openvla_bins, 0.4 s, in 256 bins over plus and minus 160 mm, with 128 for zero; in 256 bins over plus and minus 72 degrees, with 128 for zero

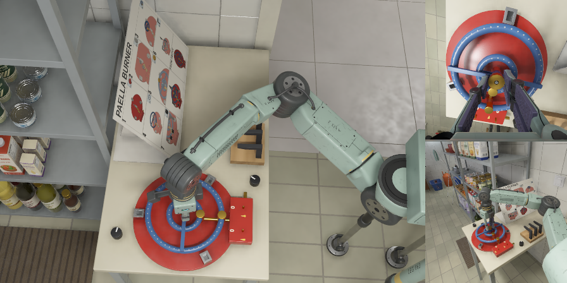R -74 178 1283, -2 45 89, -16 -88 44, 29. Camera 1323, 3 -44 -90

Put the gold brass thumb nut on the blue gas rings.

128 128 128 126 163 199 0
